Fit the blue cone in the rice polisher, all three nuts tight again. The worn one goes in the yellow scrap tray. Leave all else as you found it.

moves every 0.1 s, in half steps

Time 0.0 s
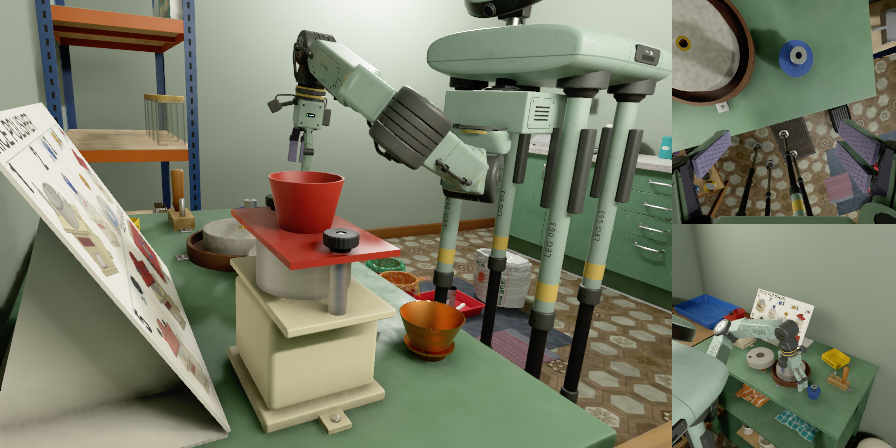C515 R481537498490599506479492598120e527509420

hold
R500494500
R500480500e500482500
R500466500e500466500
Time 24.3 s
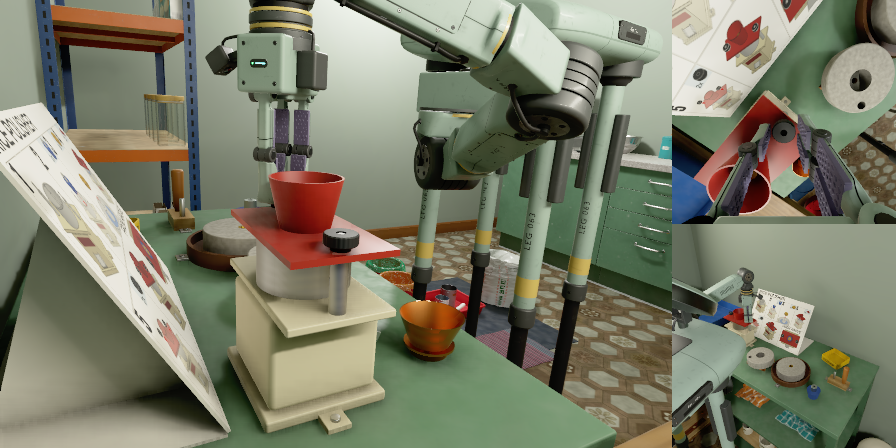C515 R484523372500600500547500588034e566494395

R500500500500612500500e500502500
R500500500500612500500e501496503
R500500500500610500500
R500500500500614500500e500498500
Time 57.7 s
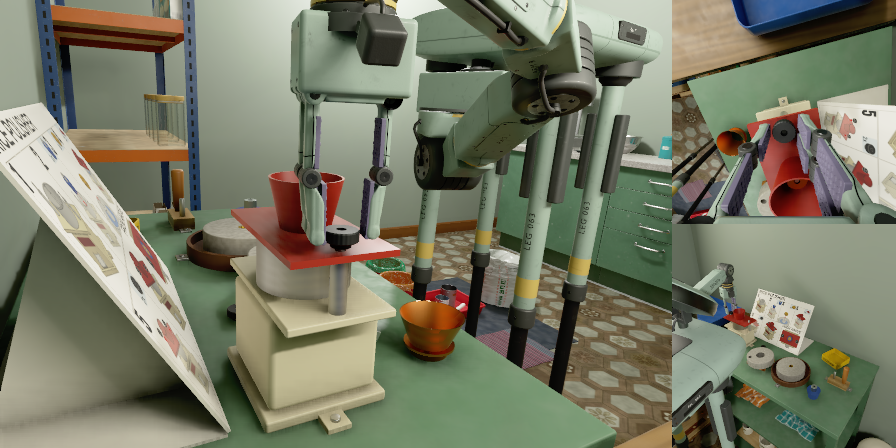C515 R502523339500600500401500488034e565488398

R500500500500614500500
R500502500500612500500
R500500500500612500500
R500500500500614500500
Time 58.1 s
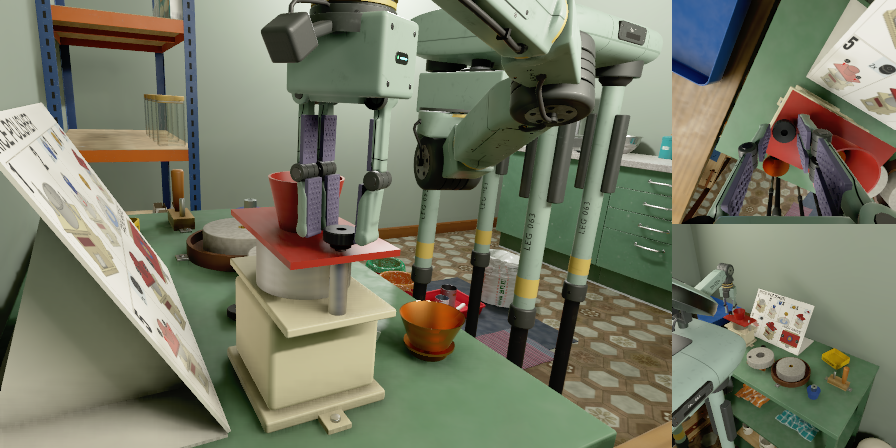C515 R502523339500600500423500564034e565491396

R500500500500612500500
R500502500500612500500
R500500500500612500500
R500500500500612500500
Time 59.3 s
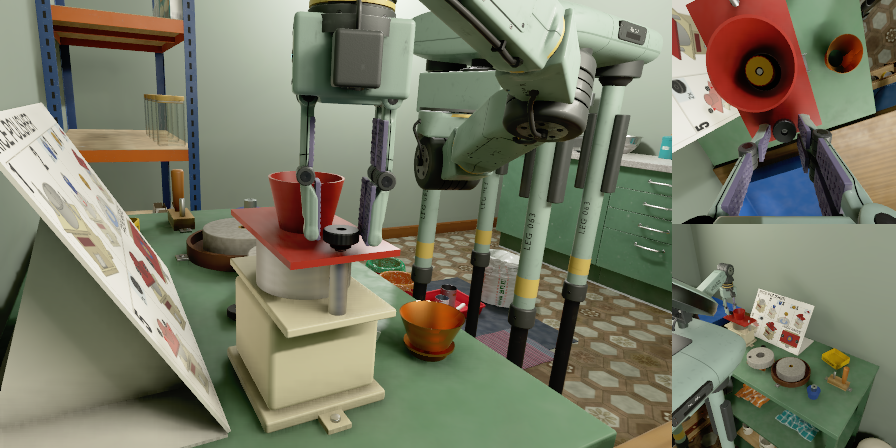C515 R502523339500600500600500500034e564496394

R502500501500614500500
R499504502500604500487
R497502501500564500500
R500500500500510500500
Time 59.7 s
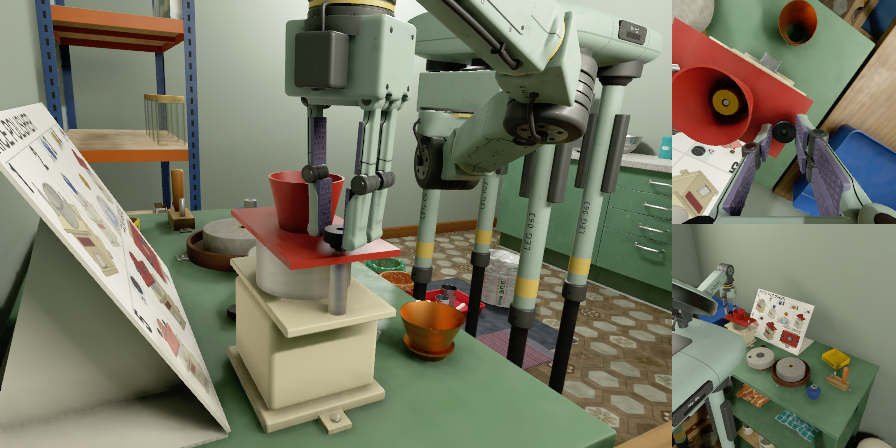C515 R501523339500600500584500446029e564496394

R500498500500454500500
R500498500500412500500
R500498500500390500500
R500498500500388500490
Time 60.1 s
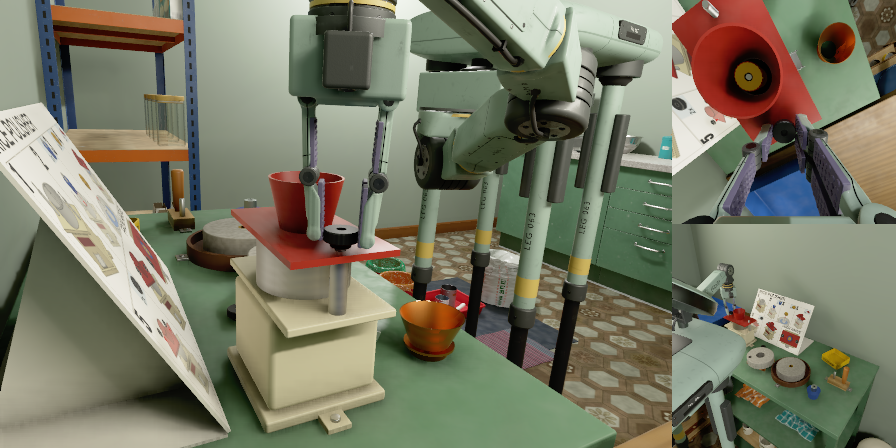C515 R502523339500600500600500505028e564495394

R500498500500388500500
R500498500500388500500
R500498500500388500500
R500498500500386500500
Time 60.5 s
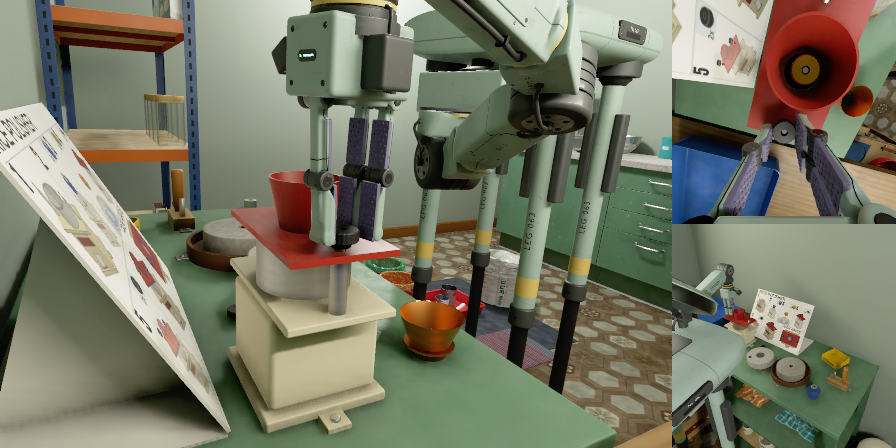C515 R502523339500600500565500576028e565494395

R500498500500388500500
R500498500500388500500
R500498500500386500500
R500498500500388500500
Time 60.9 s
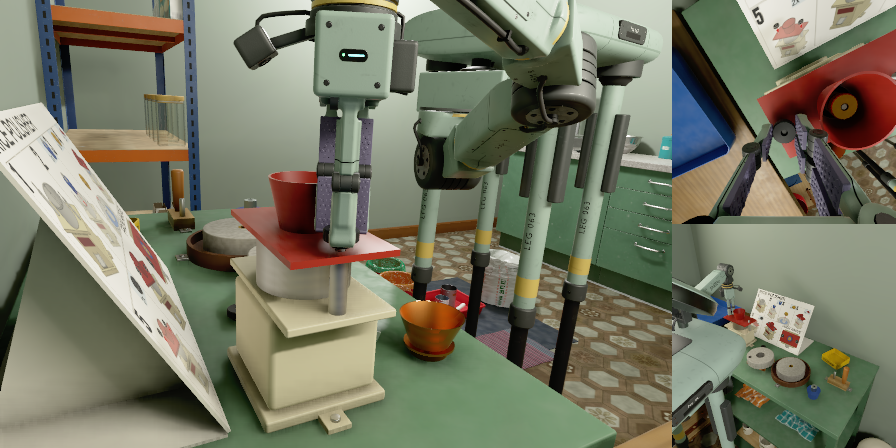C515 R502523339500600500489500599028e565491396

R500498500500388500500
R498498499500390500500
R498498499500388500500
R498498499500386500500
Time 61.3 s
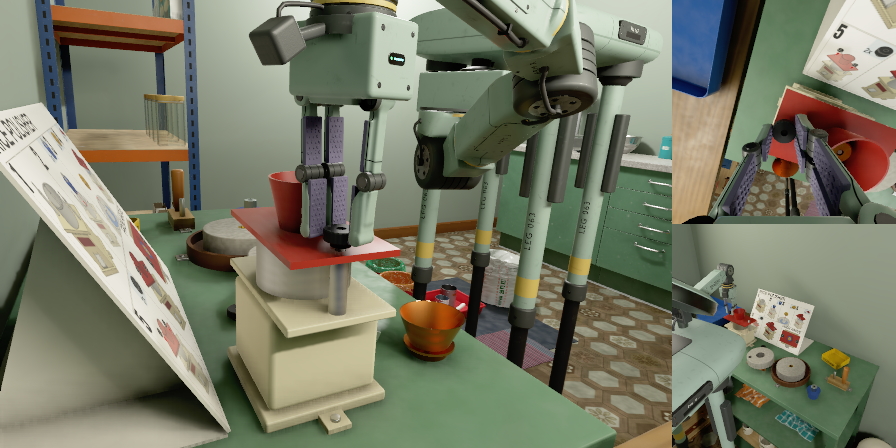C515 R502523339500600500421500561028e565489397

R498498499500388500500
R498498499500388500500
R498498499500388500500e495480511
R498498499500386500500
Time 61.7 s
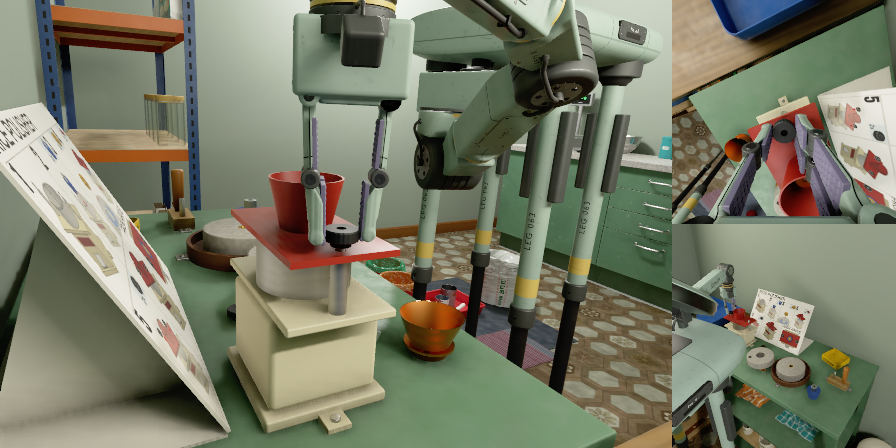C515 R502523339500600500401500484028e565486399

R498498499500388500500e496492505
R498498499500386500500e498502499
R498498499500386500500
R498498499500388500500e497498501
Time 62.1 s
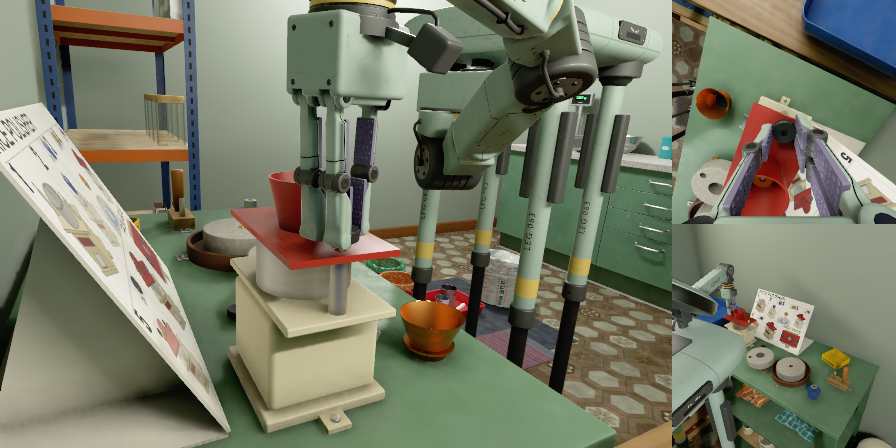C515 R502523339500600500445500417028e565484400

R500498500500386500500e498502499
R500498500500388500500
R500498500500390500500
R500498500500396500500
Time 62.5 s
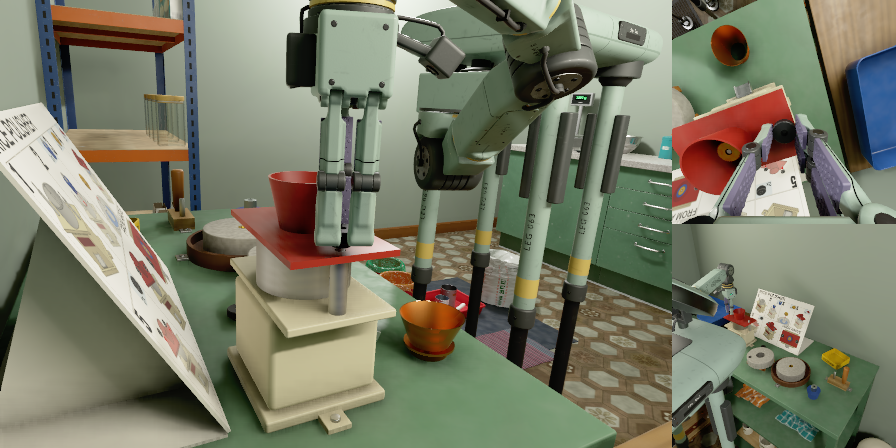C515 R502523339500600500522500402028e564483400

R500498500500432500500
R500498500500474500500
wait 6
R502496501
hold
hold
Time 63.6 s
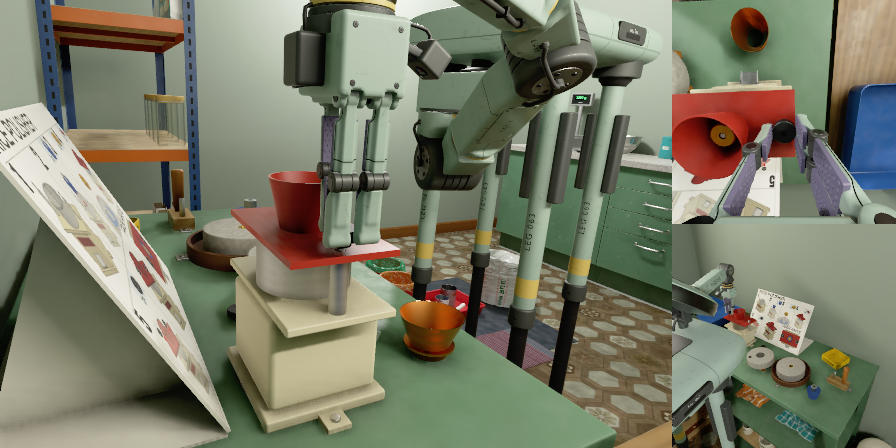C515 R501523339500600500541500409028e564482401

R502496501500504500510
R500496500500514500506
R502496501500552500500
R500500500500590500500
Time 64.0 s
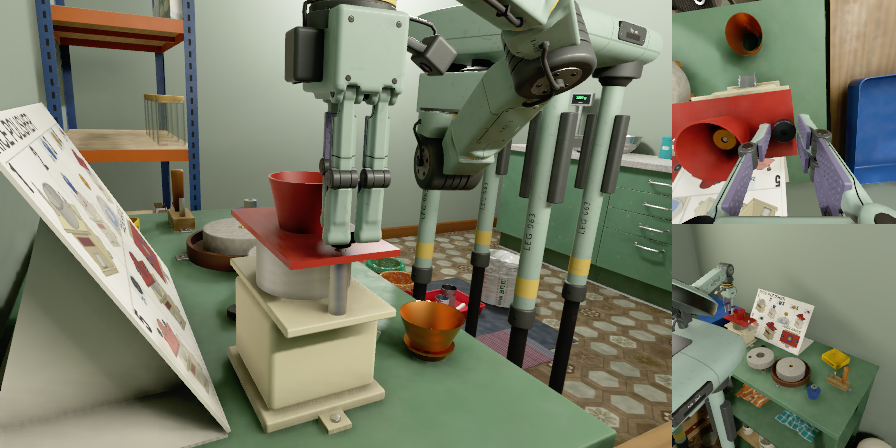C515 R502522339500600500526500403034e564482401

R501502498500608500500
R501500498500610500500
R500500500500612500500
R500500500500612500500
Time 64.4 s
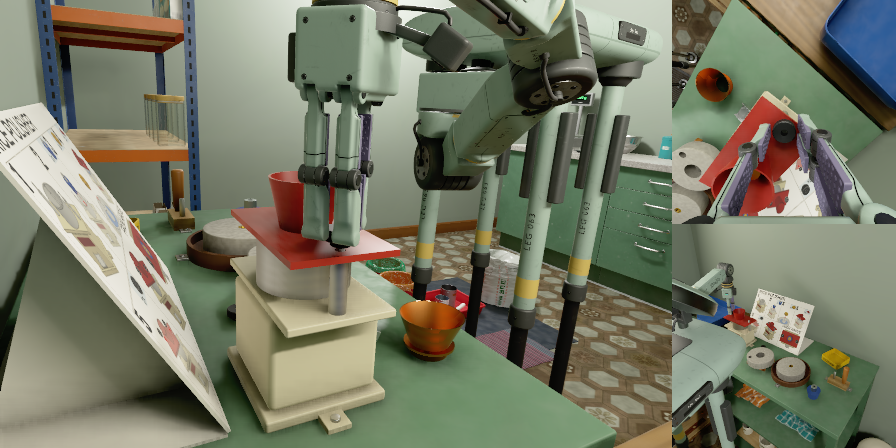C515 R502522339500600500449500414034e565486399

R498500499500612500500
R500500500500610500500
R500500500500614500500
R500500500498612499500
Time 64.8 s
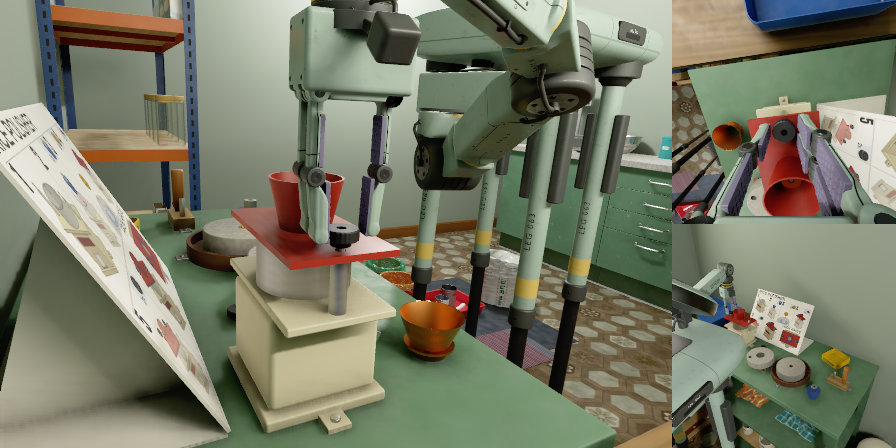C515 R502522339500600500403500478034e565488398

R500500500498614499500
R500502500500612500500
R500500500500612500500
R500500500500612500500
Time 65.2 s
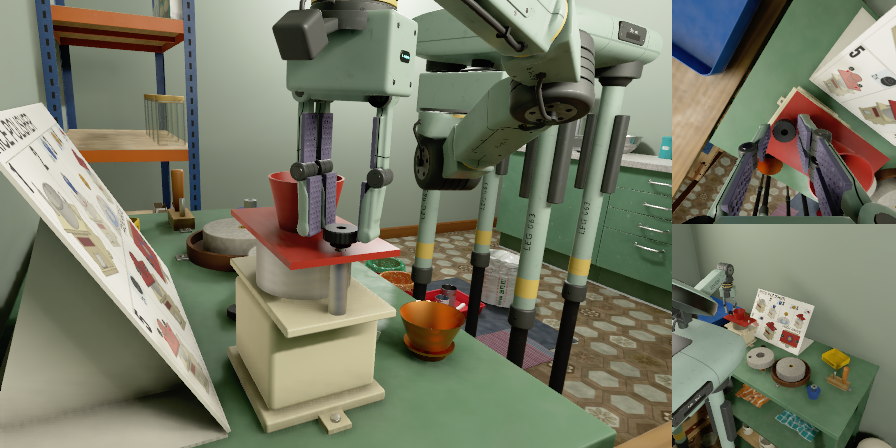C515 R502522339500600500417500556034e565491396

R500500500500614500500
R500500500500614500500
R500500500500614500500
R500500500500612500500
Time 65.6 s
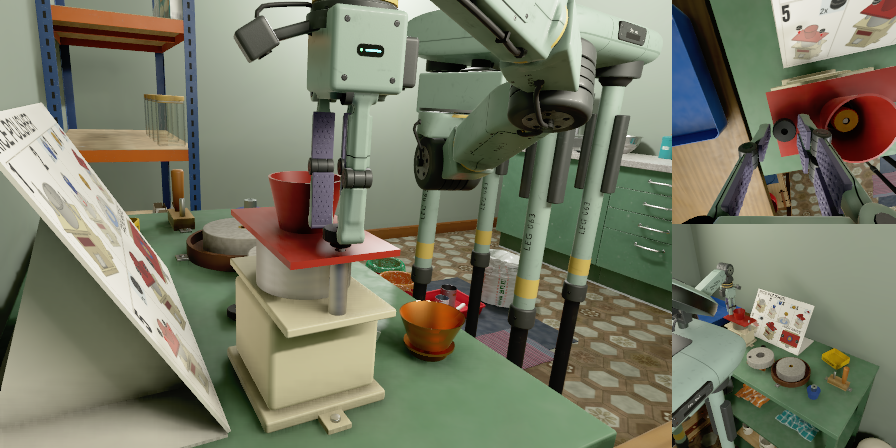C515 R502522339500600500483500599034e565493395

R500500500500614500500
R500500500500612500500
R498500499500612500500
R498500499500610500500
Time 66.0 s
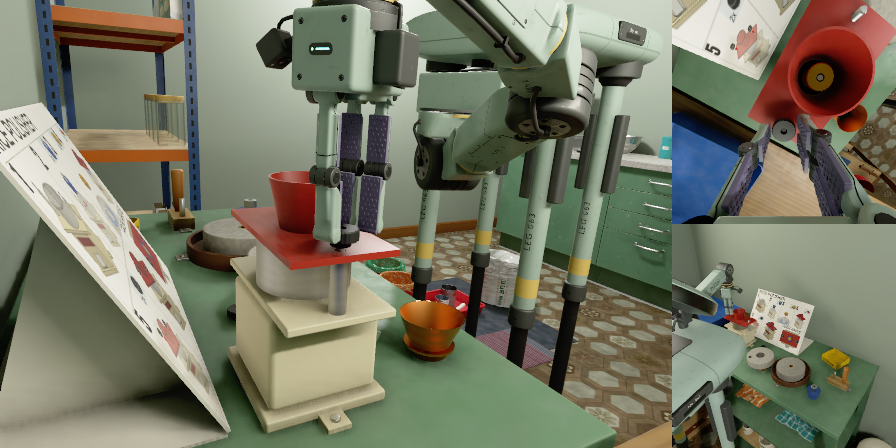C515 R502522339500600500561500579034e564495395

R500502500500612500500
R500502500500614500500
R500500500500612500500e501494503
R500498500500614500500
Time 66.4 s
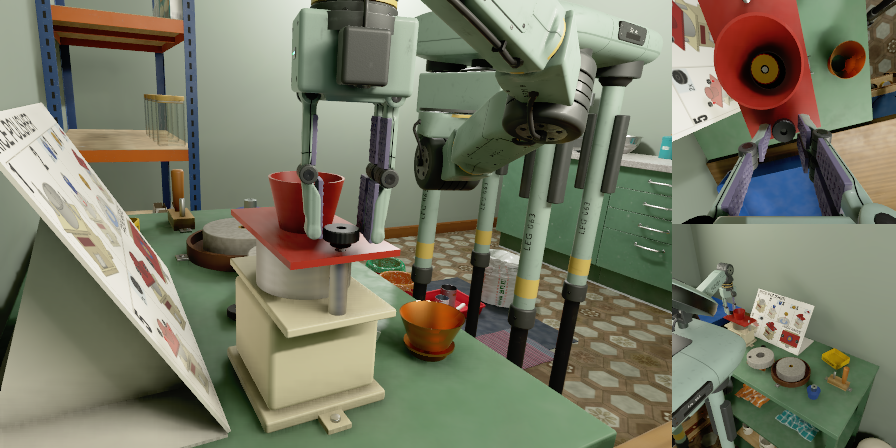C515 R502522339500600501600500509034e564496394

R502500501498610499500
R499504502500604500487
R499502502500562500500
R497498501500512500500
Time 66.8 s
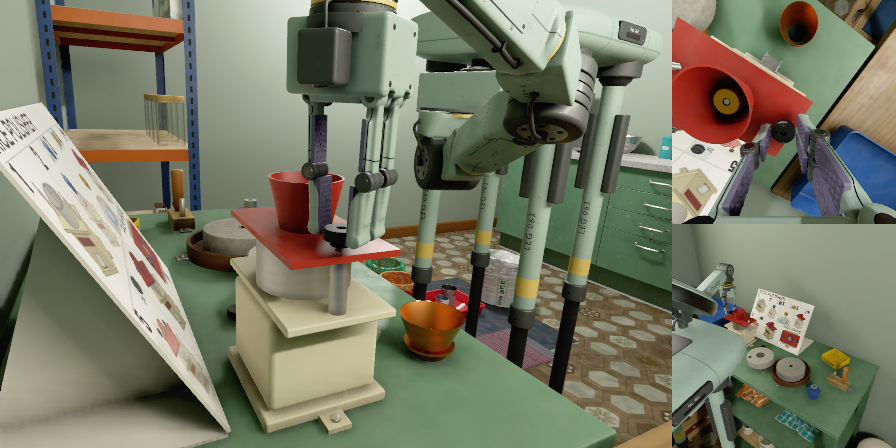C515 R502523339500600500584500445029e564496394

R500498500500454500500
R500498500500414500500
R500498500500394500500
R500498500500390500490
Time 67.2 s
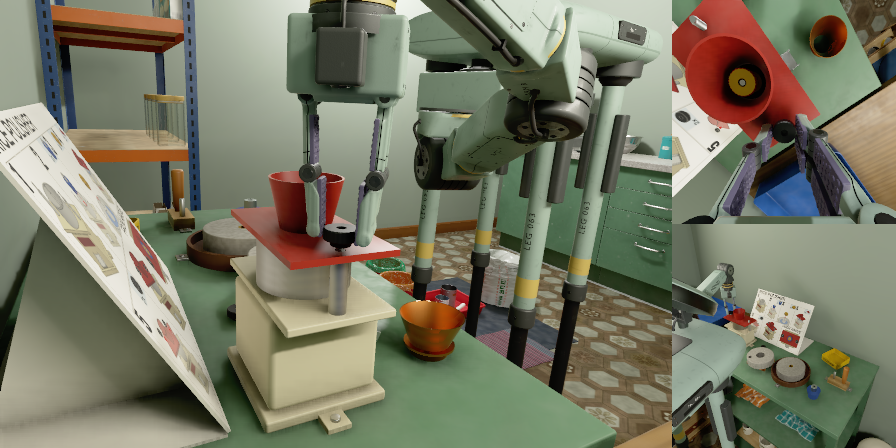C515 R501523339500600500600500492028e564495394

R502498501500388500500
R502498501500388500500
R502498501500388500500
R502498501500388500500
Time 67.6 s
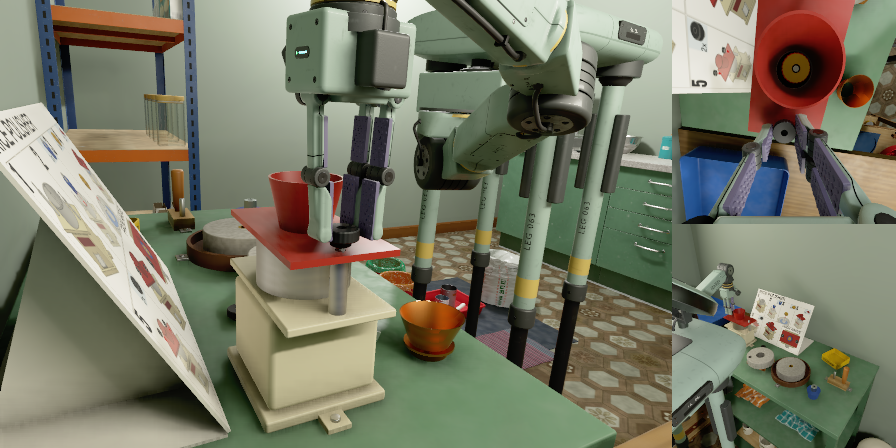C515 R501523339499600500575501566028e565494395

R502498501501390498500
R502498501500392500500
R502498501500390500500
R502498501500390500500
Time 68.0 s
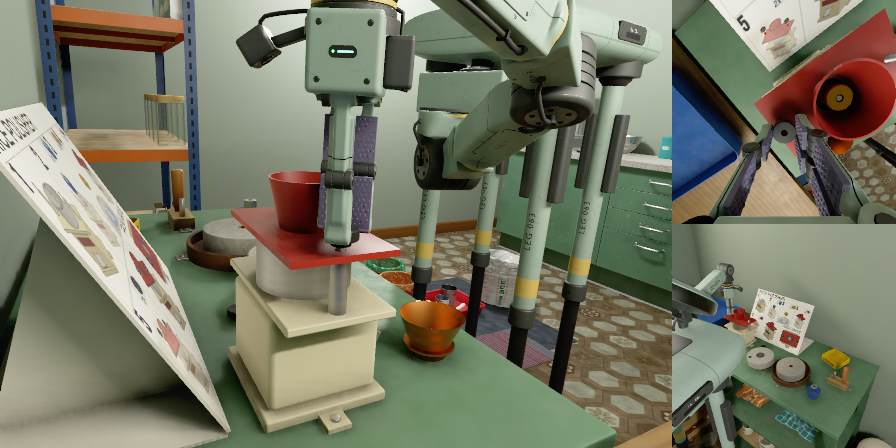C515 R502523339500600500505500600028e565491396

R502498501500392500500e501480509
R500498500502390501500
R499498502500388500500
R499498502500388500500
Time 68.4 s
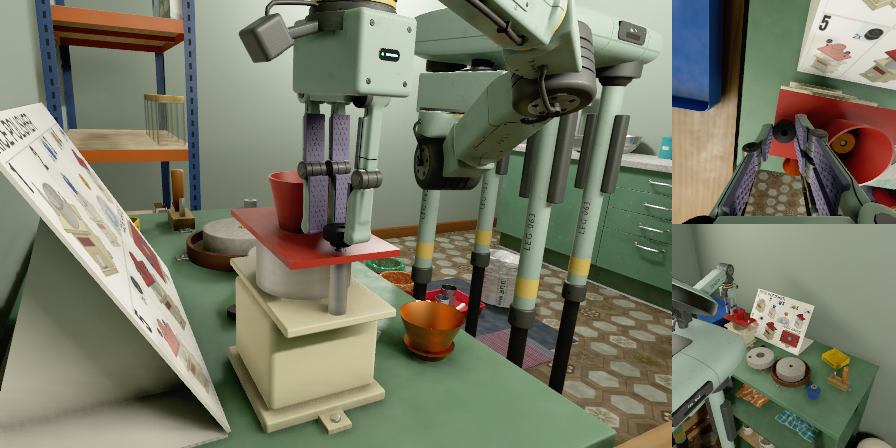C515 R502523339500600499432501573028e565488398

R499498502502390501500
R500498500500390500500
R500498500500392500500
R500498500500392500500
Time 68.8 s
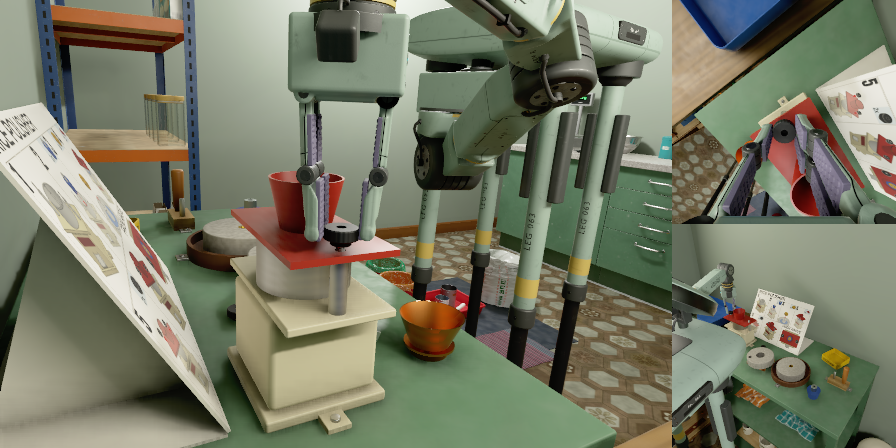C515 R502522339500600500400500503028e565485399

R499498502500390500500
R500498500500392500500e500500500
R500498500500392500500
R500500500500396500500
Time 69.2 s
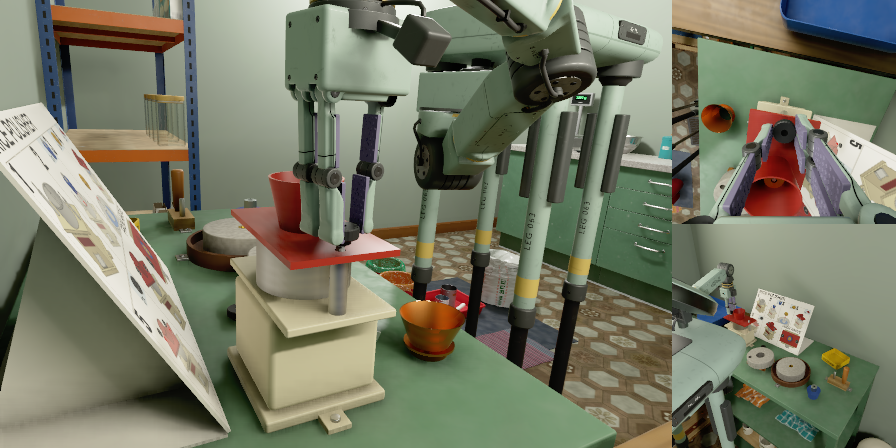C515 R502522339500600500427500431028e564484400

R500496500500432500500
R500492500
hold
R500498500500500500500
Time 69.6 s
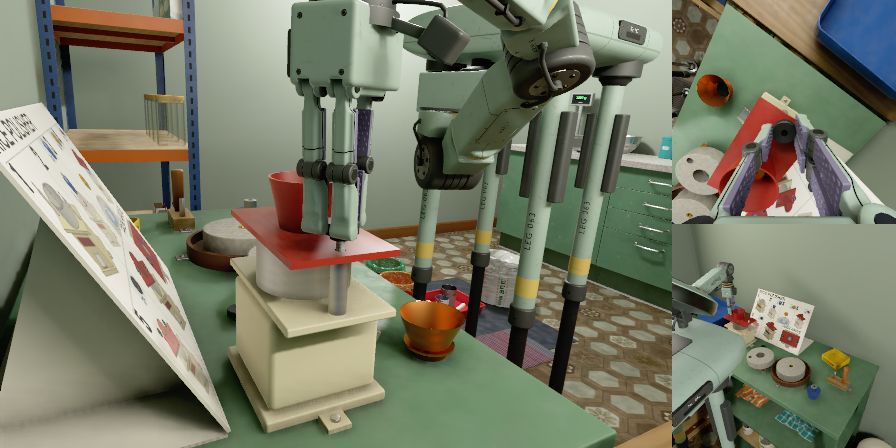C515 R502521339500600500451500413028e564482401

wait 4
R500502500
hold
hold
hold
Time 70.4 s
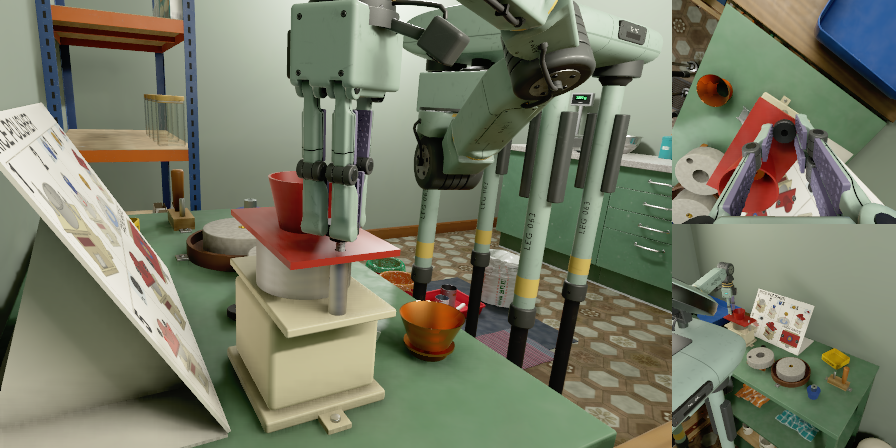C515 R502521339500600500451500413028e564482400

R502482501
R506468502500504500500
R519466506500514500500
R535478510500524500500
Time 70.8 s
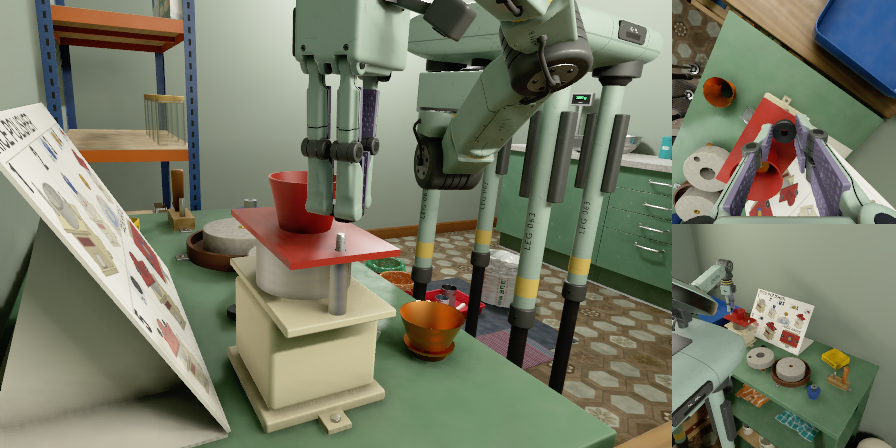C515 R503517340500600500447500415028e564481402

R554494512500538500500e556516500
R563510511500552500500e569528497
R570524508502562501500e575536497
R573532507503566499500e573534503
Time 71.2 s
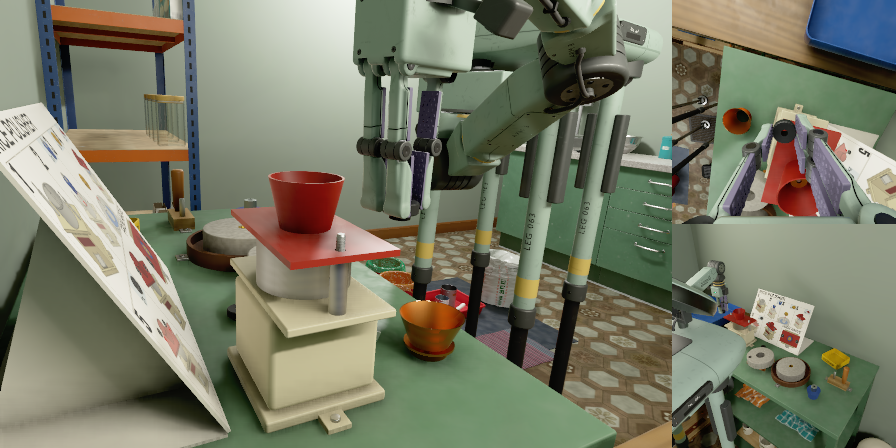C515 R516518342500600499421499439028e578485402

R574540505501568498500e571536506
R573548503500568500500
R567558500500568500500
R561568500502568501500
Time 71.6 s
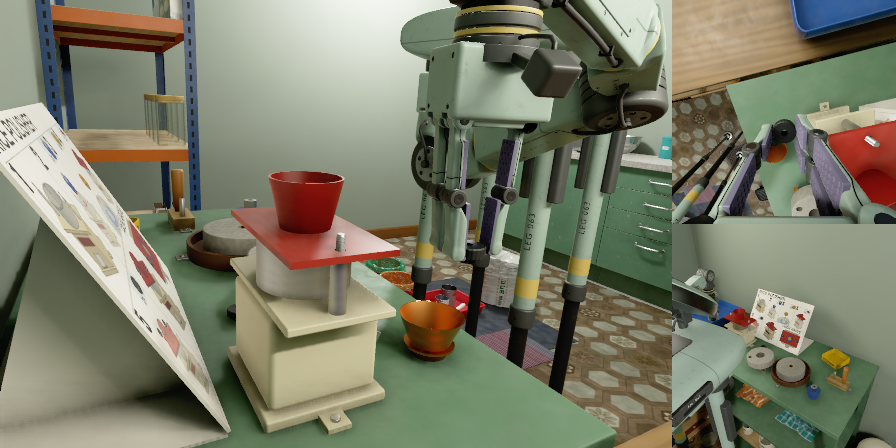C515 R531528343500600499401500484028e593493403

R548584501501570498500
R535594500501568498500
R523602501500564500500
R515600500500556500500
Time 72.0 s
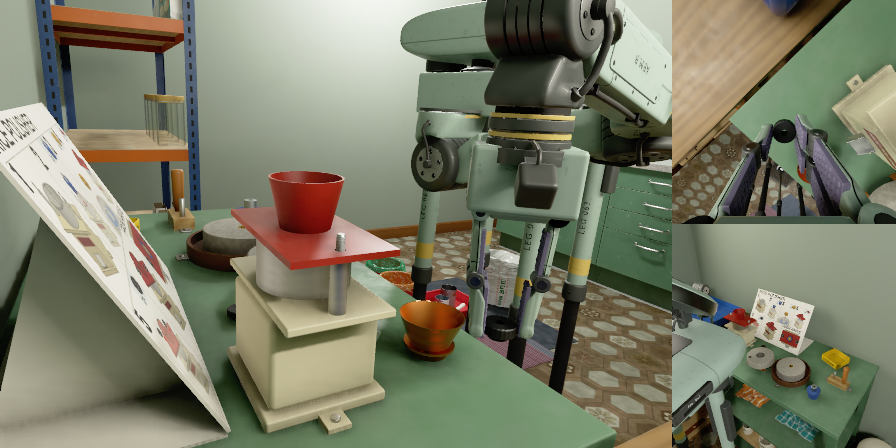C515 R539547343500600500405500532028e602505404

R508590501500538500500
R504572502500520500500
R502550501500508500500
R501532498
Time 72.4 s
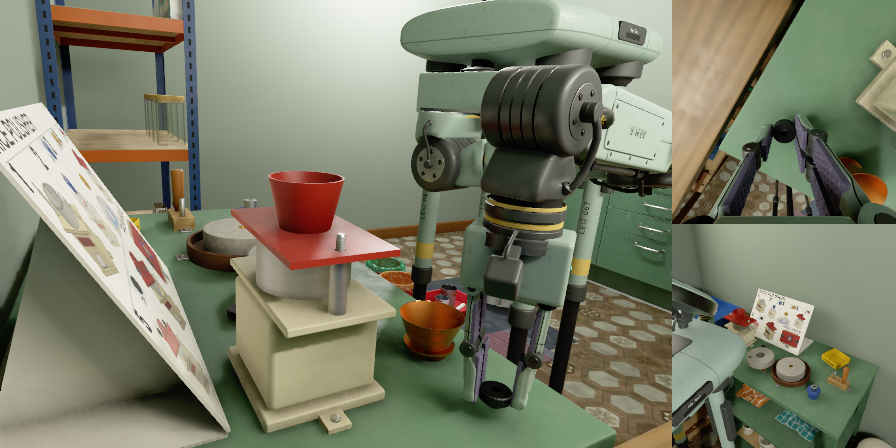C515 R540562343500600500413500549028e605513404

R500522500
R500512500500500500510
R500504500
hold
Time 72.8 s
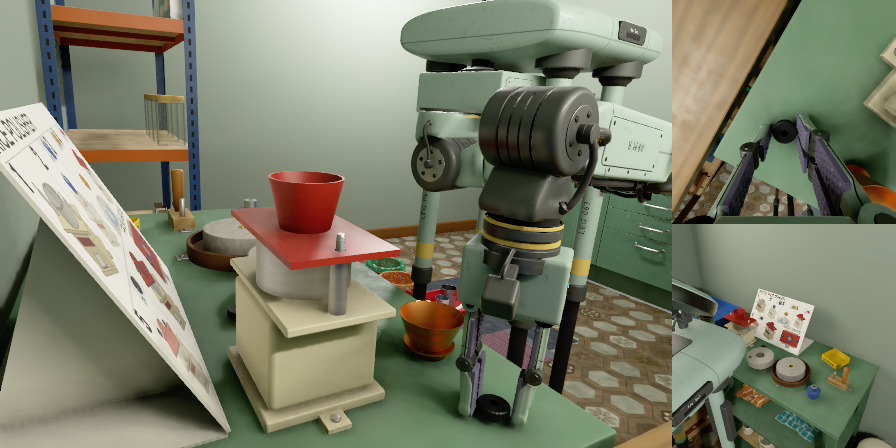C515 R540566343500600500413500549035e606515404

hold
hold
hold
R500480500
R500456500499500502500
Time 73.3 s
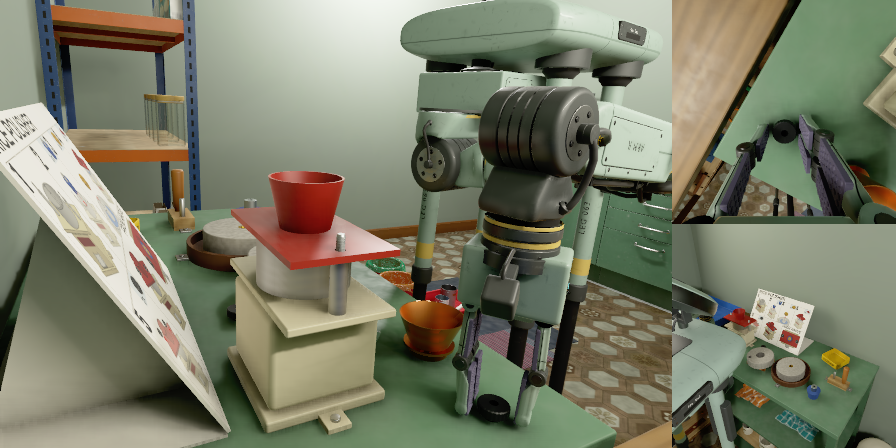C515 R540564343500600500413500549038e606514404

R497428501496502505500
R496412505491502505540
R488398508485504511540
R482392512478504515540
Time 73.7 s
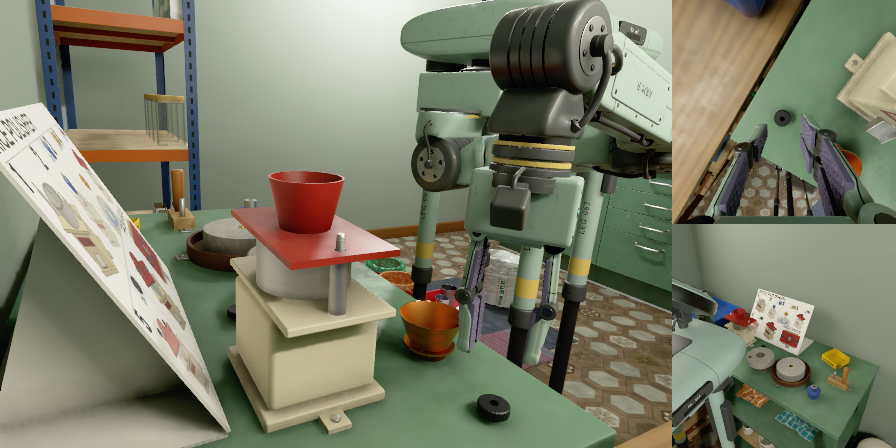C515 R539547343496600494414499551045e607506407

R472396521475506518540
R460402528474506519533e520478524
R445412537474506519500e519486521
R437424545472506519500
